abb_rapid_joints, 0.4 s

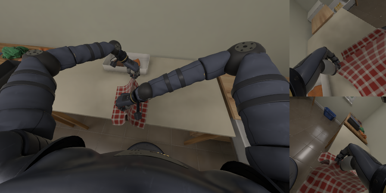R joints 94 5 -117 110 59 -24 33, 329 156 955, 0 9 -100, -1 100 9, 0, tips 8 51 119, 18 52 124, 2 60 127, -13 52 122, -27 53 109. L joints 84 37 -99 73 118 -59 -64, 582 158 954, 0 9 -100, -1 100 9, 0, tips 14 -44 122, 16 -58 125, 4 -56 124, -13 -53 121, -28 -54 110. Torso joints 767. Base. Head 8 58. Camera 118 10 1464, 53 7 -85, 14 -99 0
T_ROB_R: MoveAbsJ [93.7,5.3,-117.2,110.2,59.4,-24.2,33.5], vmax, fine, tool0;
T_ROB_R: g_MoveTo 0.0;
T_ROB_R: Set_thumb [7.6,50.8,119.5];
T_ROB_R: Set_index [18.1,52.1,123.8];
T_ROB_R: Set_middle [2.1,59.7,126.6];
T_ROB_R: Set_ring [-12.5,51.7,122.3];
T_ROB_R: Set_little [-27.5,53.0,109.3];
T_ROB_L: MoveAbsJ [83.6,36.9,-99.2,73.0,117.9,-59.2,-64.2], vmax, fine, tool0;
T_ROB_L: g_MoveTo 0.0;
T_ROB_L: Set_thumb [14.0,-44.0,122.2];
T_ROB_L: Set_index [16.5,-57.6,124.6];
T_ROB_L: Set_middle [4.3,-56.0,124.0];
T_ROB_L: Set_ring [-12.8,-52.9,121.4];
T_ROB_L: Set_little [-27.9,-54.0,109.6];
Set_torso [767.0];
Set_base [0.0,0.0,0.0];
Set_head [8.0,57.9];

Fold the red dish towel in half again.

T_ROB_R: MoveAbsJ [100.5,5.0,-113.6,112.2,66.6,-23.6,33.3], vmax, fine, tool0;
T_ROB_R: Set_thumb [19.7,76.6,103.9];
T_ROB_R: Set_index [20.0,35.9,115.7];
T_ROB_R: Set_middle [4.5,44.4,119.4];
T_ROB_R: Set_ring [-12.3,50.6,121.8];
T_ROB_L: MoveAbsJ [90.1,39.3,-99.5,76.3,118.2,-64.1,-60.7], vmax, fine, tool0;
T_ROB_L: Set_thumb [20.5,-75.9,103.6];
T_ROB_L: Set_index [20.0,-37.5,115.5];
T_ROB_L: Set_middle [4.9,-48.1,120.2];
T_ROB_L: Set_ring [-12.7,-52.2,121.1];
Set_torso [764.4];
